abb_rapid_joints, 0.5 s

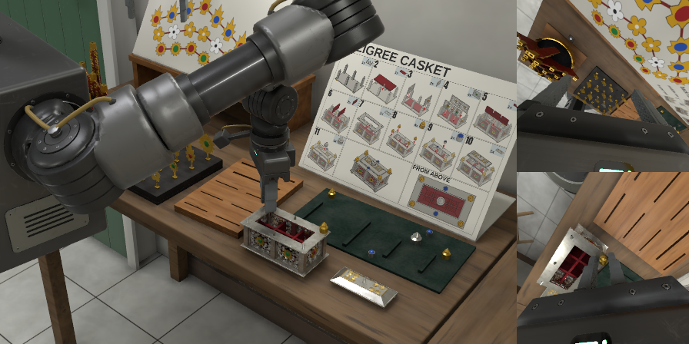R joints 116 19 -127 119 -54 9 -151, 458 -167 76, 0 0 -100, 42 91 0, 20. L joints 143 26 -143 95 -62 44 -173, 535 318 288, 0 0 -100, 64 -77 0, 110. Torso joints 620. Base. Camera -223 -975 788, 54 66 -52, 78 -63 1
T_ROB_R: MoveAbsJ [116.0,19.1,-127.2,118.5,-54.3,9.0,-150.9], vmax, fine, tool0;
T_ROB_R: g_MoveTo 20.5;
T_ROB_L: MoveAbsJ [143.2,26.4,-143.2,95.5,-62.4,43.5,-172.7], vmax, fine, tool0;
T_ROB_L: g_MoveTo 110.0;
Set_torso [619.8];
Set_base [0.0,0.0,0.0];

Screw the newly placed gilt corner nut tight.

T_ROB_R: MoveAbsJ [116.6,18.4,-128.5,118.4,-53.1,9.3,-162.9], vmax, fine, tool0;
T_ROB_R: g_MoveTo 0.0;
T_ROB_L: MoveAbsJ [143.1,26.5,-143.1,95.6,-62.3,43.4,-172.6], vmax, fine, tool0;
Set_torso [620.9];
